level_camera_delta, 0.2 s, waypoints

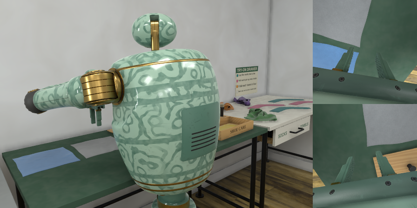R -176 290 1270, 0 100 -1, -64 0 77, 50. L -301 292 1174, -1 100 1, 64 1 -77, 50. Base. Camera 466, -1 18 98, 100 3 0

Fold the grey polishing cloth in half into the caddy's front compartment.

R473546531500499500500 L471547533500499500500 B500500500
